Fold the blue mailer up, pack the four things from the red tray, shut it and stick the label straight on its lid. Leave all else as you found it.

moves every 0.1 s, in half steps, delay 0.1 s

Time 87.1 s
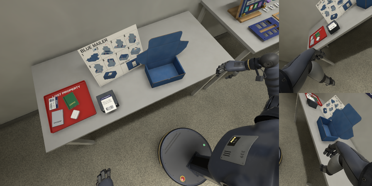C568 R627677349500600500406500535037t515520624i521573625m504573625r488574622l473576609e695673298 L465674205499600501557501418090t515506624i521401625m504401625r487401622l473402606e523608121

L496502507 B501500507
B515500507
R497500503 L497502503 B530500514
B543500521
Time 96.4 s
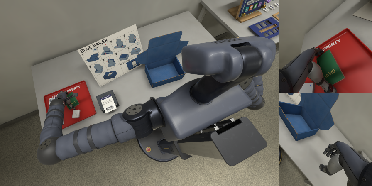C568 R619677383500600500431500572037t515520624i521573625m504573625r488574622l473576609e658673306 L368716322500600500558500419096t515524616i521383618m504382618r488382614l472386595e415626243

hold
Lt500492505i500511506m500508505r500508505l499508506
L501500499t500488507i500514507m500512507r500511507l500511508
Li500514506m500512505r500511506l500510507
Lt501502498i500501500m500514503r500511503
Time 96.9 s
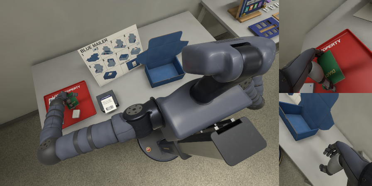C568 R619677383500600500431500572037t515520624i521573625m504573625r488574622l473576609e658673306 L368715322500600500558501419096t514519620i521391623m504389623r488392621l472397603e415625242

Lt501488504i500504501m500500499r499500500l500501500
Lt500480506i500507502m500498499r500502501
Lt499473507i500510503m500499500r500502501
Lt499476506m500502501r501501500
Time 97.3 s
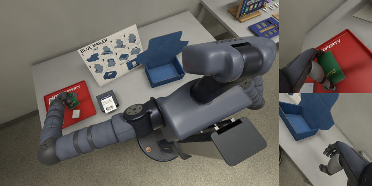C568 R619677382500600500431500572037t515520624i521573625m504573625r488574622l473576609e658673306 L368715321500600500558500419096t515517621i521390622m504390623r487392621l472398603e415625242

Lt499479505i500512504m500505501r501502501
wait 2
Lr500505501
L500504497
L500496497
L500478497t498480505i499513504r501503501
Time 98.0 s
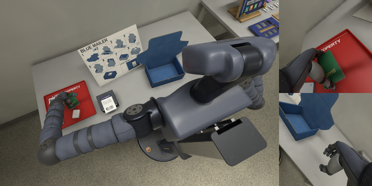C568 R619677383500600500431500572037t515520624i521573625m504573625r488574622l473576609e658673306 L368715321500600500558500419096t515516621i521390622m504390623r488391621l472398603e415625242

L500452500
L500432500
L500422500
L500436500
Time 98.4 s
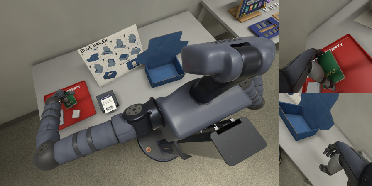C568 R619677383500600500431500572037t515520624i521573625m504573625r488574622l473576609e658673306 L368702321500600500558500419096t514517621i521390622m504390623r488391621l472398603e417620238

L501470499
L500494500
hold
Lt501480505m501504501r500504501
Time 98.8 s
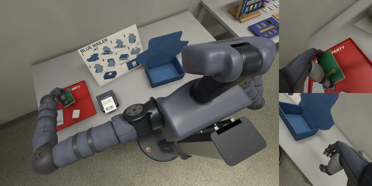C568 R619677383500600500431500572037t515520624i521573625m504573625r488574622l473576609e658673306 L368698321500600500558500419096t514517621i521390622m504390623r488391621l472398603e417619237

hold
hold
L503498500
hold
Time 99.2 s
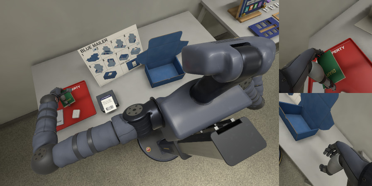C568 R619677383500600500431500572037t515520624i521573625m504573625r488574622l473576609e658673306 L368698321500600500558500419096t515517621i521390622m504390623r488391621l472398603e417619237

hold
hold
L538494511500512500500
L577490523500524500500
L604486531500532500500
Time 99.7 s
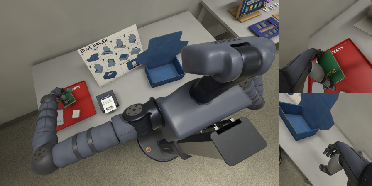C568 R619677383500600500431500572037t515520624i521573625m504573625r488574622l473576609e658673306 L374697323500600500553500415096t515517621i521390622m504390623r488391621l472398603e418618235

L612486534500536500500
L615486534500536500500t499481505i499514504m500504501
L615488534500536500500
L615488534501538499500
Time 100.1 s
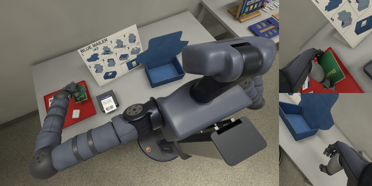C568 R619677383500600500431500572037t515520624i521573625m504573625r488574622l473576609e658673306 L397695330499600500530500405096t515517621i521391622m504391623r488391621l472398603e419616234

L617486535500538497500
L617486535499536499500
L614486535500536500500
L614488535501536499500
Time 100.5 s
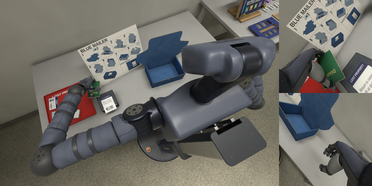C568 R619677383500600500431500572037t515520624i521573625m504573625r488574622l473576609e658673306 L422692337499600500503500400096t514517621i521391622m504391623r488391621l472398603e417620238

L615488534500538497500
L615486534499538499500e482536553
L615486534500536500500e483534563
L614484535500536500500
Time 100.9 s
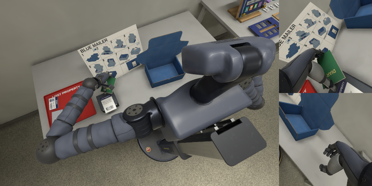C568 R619677382500600500431500572037t515520624i521573625m504573625r488574622l473576609e658673306 L446689344500600500476500403096t514517621i521391622m504391623r488391621l472398603e413627249

L615486534500536500500
L617486535501536499500
L615488537501536499500
L614488538499538499500
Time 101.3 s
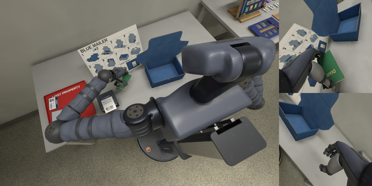C568 R619677383500600500431500572037t515520624i521573625m504573625r488574622l473576609e658673306 L471686351500600500451500413096t514517621i521391622m504391623r488391621l472398603e412637269

L612490539499538499500e518534621
L612494542501536499500e530528624
L611496546501536499500
L611498549500536500500
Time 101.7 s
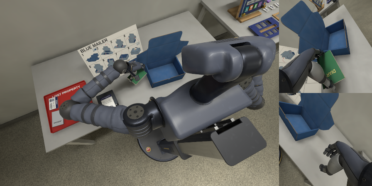C568 R619677383500600500431500572037t515520624i521573625m504573625r488574622l473576609e658673306 L495685360500600500429500430096t514517621i521391622m504391623r488391621l472398603e418643295

L609498551500536500500t500481505r501503501
L611500549501536499500
L609502548501536499500
L601520545501534499500
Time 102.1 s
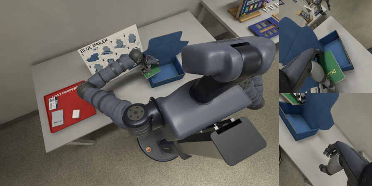C568 R619677383500600500431500572037t515520624i521573625m504573625r488574622l473576609e658673306 L519685370500600500413500451096t514517621i521391622m504391623r488391621l472398603e434647320

L588546540501530499500
L555580525501518499500e554534531
L524604510
L501604501
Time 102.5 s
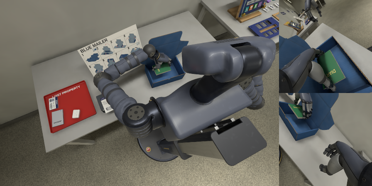C568 R619677383500600500431500572037t515520624i521573625m504573625r488574622l473576609e658673306 L535697378500600500405500468096t514517621i521391622m504391623r488391621l472398603e446654328

L497586497501500499500
L497560500
L500542500
L500522500
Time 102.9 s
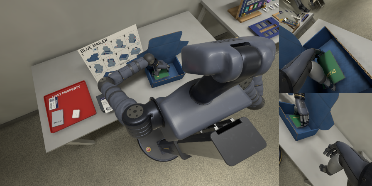C568 R619677383500600500431500572037t515520624i521573625m504573625r488574622l473576609e658673306 L535714378500600500405500468096t514517621i521391622m504391623r488391621l472398603e448661325

Lt501482504m500503500r500503501
hold
L499502499500500500500
L499502499t501486504i500510503l500501501
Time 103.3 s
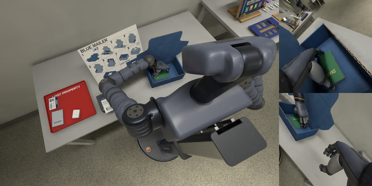C568 R619677383500600500431500572037t515520624i521573625m504573625r488574622l473576609e658673306 L535715378500600500405500468096t515517621i521391622m504391623r488391621l472398603e448661325

Lt500496501i500504501m500501500r500501500l500499500
Lt500501500i500499500m500499500r500499500
Lt500503499i500498499m500498499r500498499l500498498
Lt500504497i500498498m500497498r500497498l500496497
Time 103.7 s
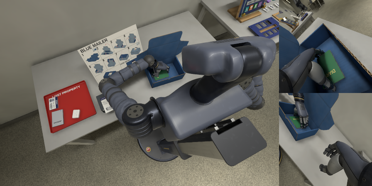C568 R619677382500600500431500572037t515520624i521573625m504573625r488574622l473576609e658673306 L535715378500600500405500468096t514520620i521388622m504389623r488390620l472397603e448661324

Lt500504497i500497497m500496497r500496497l500495497
Li500495496m500494496r500493496l500493495
Li500496498m500496499r500495497l500494496
Li500498499
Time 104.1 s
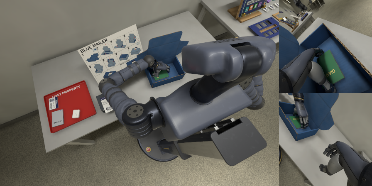C568 R619677383500600500431500572037t515520624i521573625m504573625r488574622l473576609e658673306 L534716377500600500405500468096t515523617i521384618m504384619r488383616l473390598e448661324

hold
Lt501499500l499498498
L500498500
L500490500m500500499
L500466500
